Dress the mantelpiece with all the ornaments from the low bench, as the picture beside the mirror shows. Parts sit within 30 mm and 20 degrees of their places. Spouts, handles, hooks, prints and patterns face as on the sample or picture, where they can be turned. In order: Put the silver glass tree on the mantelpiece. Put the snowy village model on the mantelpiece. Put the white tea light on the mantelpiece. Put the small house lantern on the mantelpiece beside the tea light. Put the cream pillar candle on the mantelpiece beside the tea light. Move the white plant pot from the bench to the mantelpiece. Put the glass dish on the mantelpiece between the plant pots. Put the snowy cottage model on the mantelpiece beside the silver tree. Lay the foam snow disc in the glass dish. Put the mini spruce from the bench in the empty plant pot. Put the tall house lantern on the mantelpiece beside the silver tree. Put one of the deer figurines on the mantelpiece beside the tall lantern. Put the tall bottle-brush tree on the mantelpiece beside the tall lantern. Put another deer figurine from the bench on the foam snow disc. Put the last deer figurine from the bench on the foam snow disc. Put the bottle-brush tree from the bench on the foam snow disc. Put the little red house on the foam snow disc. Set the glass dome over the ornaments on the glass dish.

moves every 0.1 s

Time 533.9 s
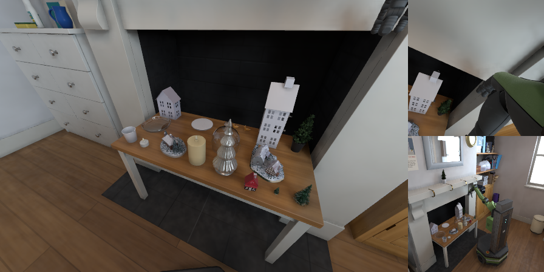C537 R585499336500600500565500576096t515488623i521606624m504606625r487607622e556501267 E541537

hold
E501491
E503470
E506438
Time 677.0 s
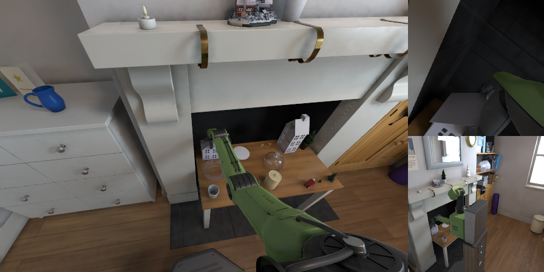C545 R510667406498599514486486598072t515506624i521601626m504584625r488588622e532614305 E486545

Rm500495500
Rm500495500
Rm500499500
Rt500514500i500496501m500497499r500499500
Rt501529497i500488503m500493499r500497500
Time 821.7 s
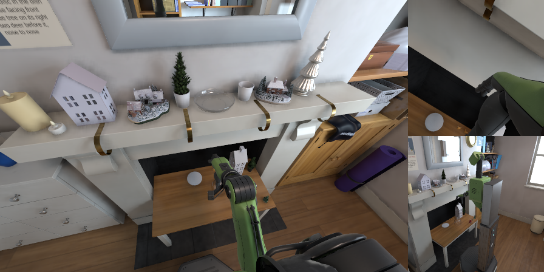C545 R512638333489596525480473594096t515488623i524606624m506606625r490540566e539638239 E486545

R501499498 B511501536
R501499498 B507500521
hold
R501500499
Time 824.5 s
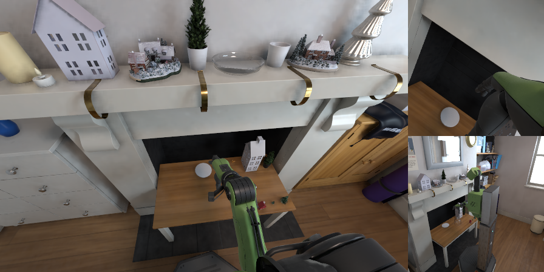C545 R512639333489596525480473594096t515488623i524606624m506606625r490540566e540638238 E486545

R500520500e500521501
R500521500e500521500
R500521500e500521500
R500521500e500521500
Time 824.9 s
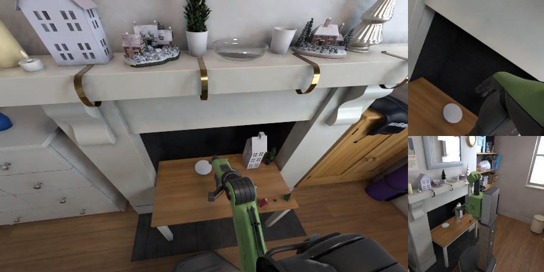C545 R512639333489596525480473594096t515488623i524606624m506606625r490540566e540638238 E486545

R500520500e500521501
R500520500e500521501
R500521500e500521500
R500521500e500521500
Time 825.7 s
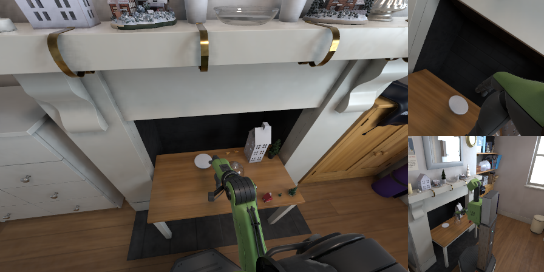C545 R512639333489596525480473594096t515488623i524606624m506606625r490540566e540638238 E486545

R500522500e500521500
R500521500e500521500
R500521500e500521500
R500520500e500521501
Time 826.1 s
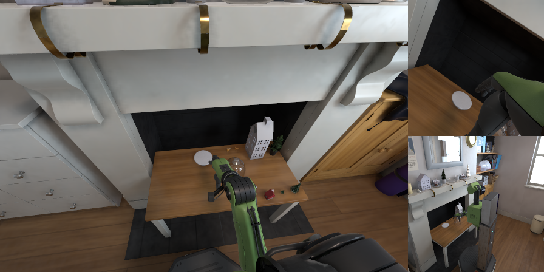C545 R512639333489596525480473594096t515488623i524606624m506606625r490540566e540638238 E486545

R500521500e500521500
R500521500e500521500
R500521500e500521500
R500521500e500521500
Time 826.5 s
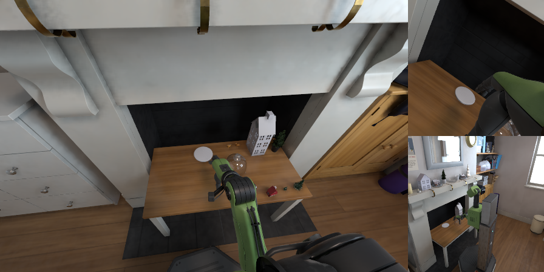C545 R512639333489596525480473594096t515488623i524606624m506606625r490540566e540638238 E486545

R500520500e500521501
R500520500e500521501
R500520500e500521501
R500519500e499521502
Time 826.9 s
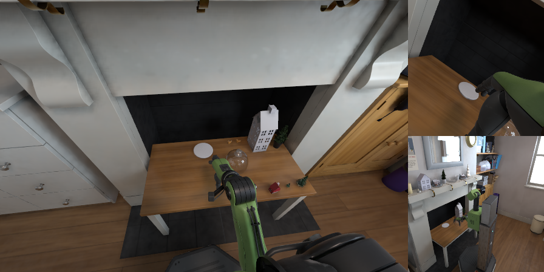C545 R512639333489596525480473594096t515488623i524606624m506606625r490540566e540638238 E486545

R500515500e499521504
R500512500e499517503
R500509500e499511501
R500506500e500506500
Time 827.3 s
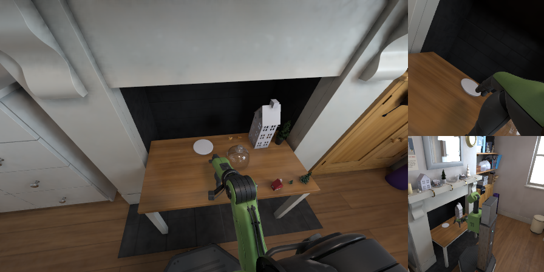C545 R512637333489596525480473594096t515488623i524606624m506606625r490540566e540638240 E486545

R500504500
hold
hold
hold
R500502500
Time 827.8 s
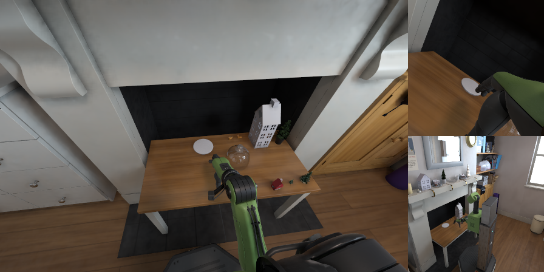C545 R512637333489596525480473594096t515488623i524606624m506606625r490540566e540638240 E486545

R500508500e500507500
R500516500e500516500
R500522500e500521499
R500523500e500521498
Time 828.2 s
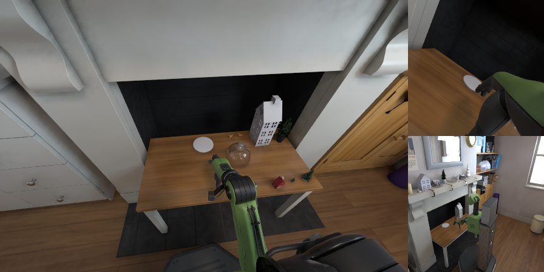C545 R512638333489596525480473594096t515488623i524606624m506606625r490540566e540638239 E486545

R500521500e500520499
R500515500e499520503
R500507500
hold
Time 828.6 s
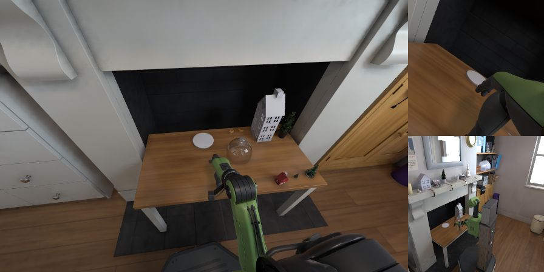C545 R512637333489596525480473594096t515488623i524606624m506606625r490540566e540638240 E486545

hold
hold
hold
R497499511499500499500t500506501i500496501m500496500
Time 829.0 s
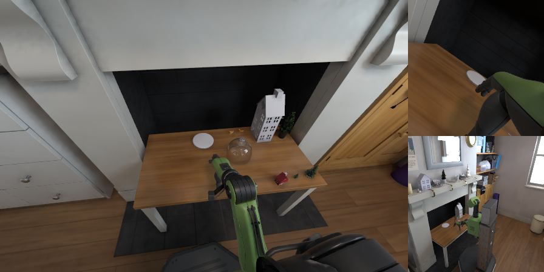C545 R512638333489596525480473594096t515488623i524605624m506606625r490540566e540638240 E486545

R495498524497500499500t500514501i500488501m500488500
R492498537495500498500t500515501i500487500m500488500
R490497544495499498500i500489500m500488500
R489496548494499497500t500507501i500489500m500488500
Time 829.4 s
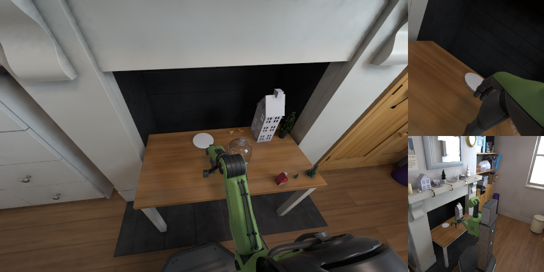C545 R508636350492598518479481596071t515504627i524590625m506591625r490540566e536637258 E486545

R489496549494499497500t500501498i500487500m500488500
R489496550494500497500t500501498i500489500m500488500
R490497550494500498500t500507499i500495500m500489500
R490497547494500498500t500511500i500495500m500495500
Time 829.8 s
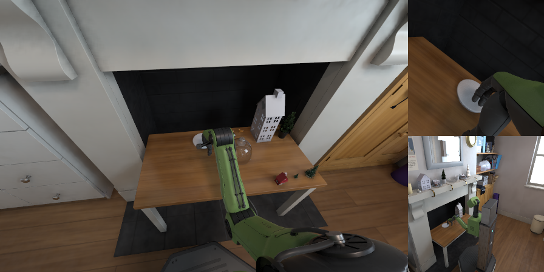C545 R504635371496600508478492597053t515509624i524578625m506576625r490540566e530629283 E486545

R490497545494499498500t500512500m500497500
R491497542495499498500t500503500i500496500m500497500r500500499
R492497539495500498500t501513498i499491499m500491498r500500497
R493498536495500498500t500502500i500499500m500499500r500501500
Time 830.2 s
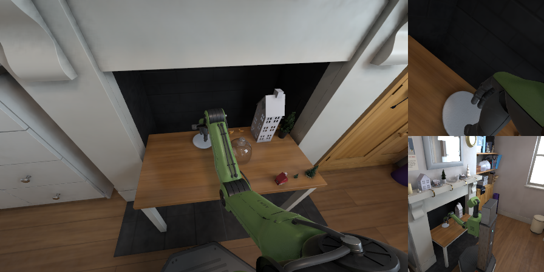C545 R500634389500600498477502597034t516521624i523570625m506570624r490540565e526616301 E486545

R493500533496500498500t501513498i500495499m500496499r500500499
R493502530497499499500t499497501i501504500m500504501r500500501
R494503526498500499500
R496503520498500499500m500504501r500500501
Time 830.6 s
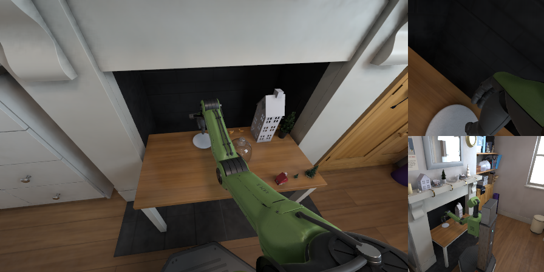C545 R497634401502600492476508597037t515521624i524573625m506573625r490540565e523603313 E486545

R498502513
R499501507500500500500
R500501502500500500500
hold
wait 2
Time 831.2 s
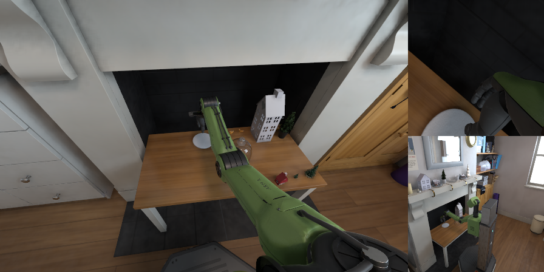C545 R497635404502600492476509597039t515520625i524574625m506574625r490540566e523598316 E486545

hold
R499501499
hold
hold
hold
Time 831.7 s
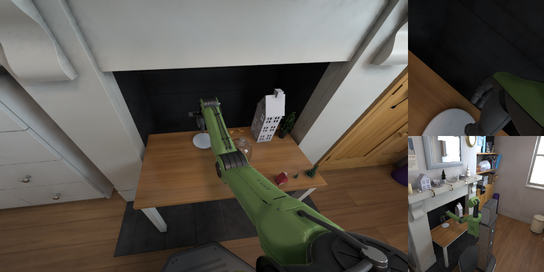C545 R496635404502600492476509597039t515520625i524574625m506574625r490540566e522598316 E486545

R500510501
R499521501
R500522501
R500517500
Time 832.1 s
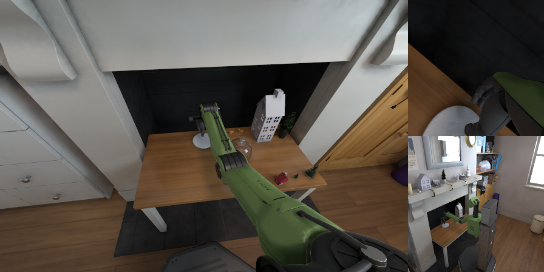C545 R496642404502600492476509597039t515520625i524574625m506574625r490540566e523599315 E486545

R500513500
R500511499
R501506496
R502503491
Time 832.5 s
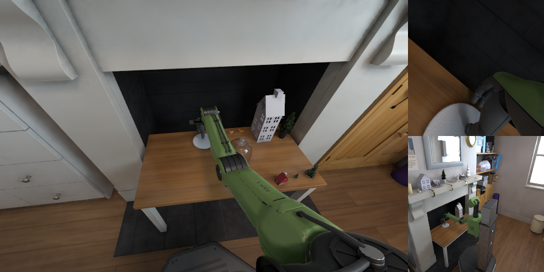C545 R497646403502600492476509597039t515520625i524574625m506574625r490540566e523600314 E486545

R503503487
R504503483
R505502478
R506502474t500498500
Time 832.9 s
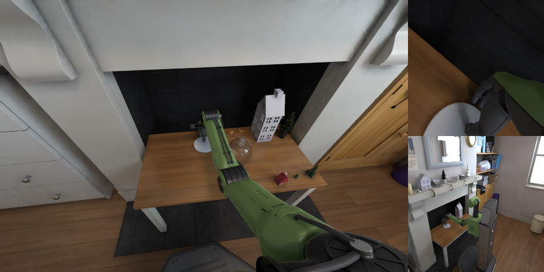C545 R498646395502600492476508597038t515520624i524574625m506574625r490540566e524608308 E486545

R507502472
R507502472
R507502472
R507502472
